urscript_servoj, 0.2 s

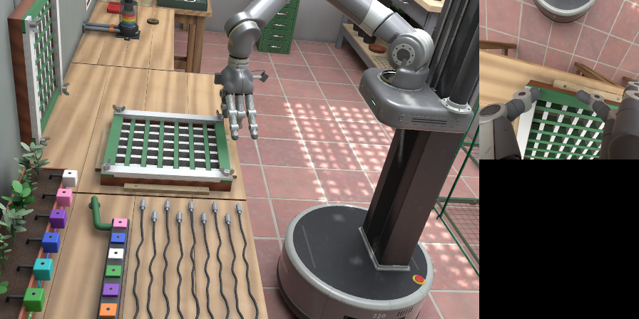R joints 40 65 74 102 -88 81 -73, 602 97 852, -1 5 -100, -24 97 5, 67, tips 0 -47 171, 30 122 159, 0 43 173, -30 124 157. Torso joints 706. Base. Camera 804 1473 1600, -15 -83 -54, -99 9 13
servoj([0.7000, 1.1312, 1.2867, 1.7799, -1.5401, 1.4121, -1.2821])
rq_move(143)
set_thumb([0.000, -0.047, 0.171])
set_index([0.030, 0.122, 0.159])
set_middle([0.000, 0.043, 0.173])
set_ring([-0.030, 0.124, 0.157])
set_torso([0.706])
set_base([0.000, 0.000, 0.0000])

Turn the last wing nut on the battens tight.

servoj([0.6360, 1.1421, 1.2636, 1.6936, -1.5291, 1.4328, -1.3858])
rq_move(149)
set_thumb([0.000, -0.043, 0.170])
set_index([0.030, 0.126, 0.156])
set_base([0.000, 0.000, 0.0001])
